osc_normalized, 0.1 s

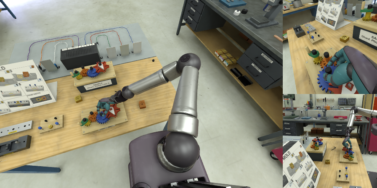R 376 337 92, -52 48 -71, 67 74 0, 12, tips 15 28 125, 16 65 125, 7 45 63, -10 42 56, -22 41 51. Base. Camera 11 142 838, 53 -9 -85, -17 -99 0

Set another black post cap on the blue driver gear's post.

[0.011, -0.012, 0.046, 0.000, 0.001, -0.014, 0.58, 0.000, 0.000, 0.000, 0.000, 0.000, 0.000, 0.000, -0.006, 0.017, 0.000, -0.001, 0.014, 0.000, -0.001, 0.007, 0.000, 0.000, 0.000]
